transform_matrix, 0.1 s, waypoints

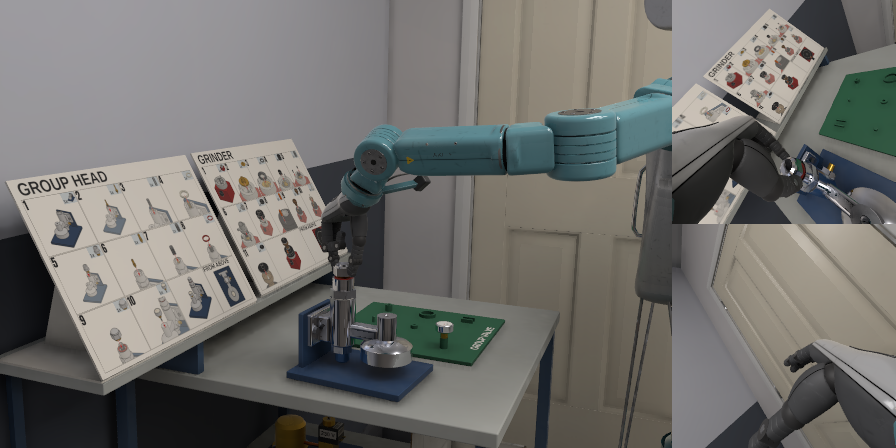R 311 -463 362, 94 33 -1, 32 -89 32, 96, tips 15 -12 123, 21 106 124, 4 106 125. L 453 598 185, 0 0 -100, -98 21 0, 14, tips 16 -26 124, 15 -66 126, 7 -44 66. Base. Camera -304 1555 485, 62 -76 -19, -78 -63 1
right matrix: -0.095 0.319 0.943 0.311 0.311 -0.890 0.332 -0.463 0.946 0.325 -0.015 0.362; gripper: 0.096; thumb: 0.015 -0.012 0.123; index: 0.021 0.106 0.124; middle: 0.004 0.106 0.125
left matrix: -0.210 -0.978 -0.001 0.453 -0.978 0.210 -0.002 0.598 0.003 0.001 -1.000 0.185; gripper: 0.014; thumb: 0.016 -0.026 0.124; index: 0.015 -0.066 0.126; middle: 0.007 -0.044 0.066
base: 0.000 0.000 0.000

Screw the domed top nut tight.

right matrix: -0.095 0.318 0.943 0.311 0.311 -0.891 0.332 -0.464 0.946 0.325 -0.014 0.362
left matrix: -0.471 -0.882 -0.002 0.452 -0.882 0.471 -0.002 0.598 0.003 0.001 -1.000 0.185; gripper: 0.000; thumb: 0.016 -0.031 0.123; index: 0.016 -0.059 0.124
base: 0.000 0.001 0.000
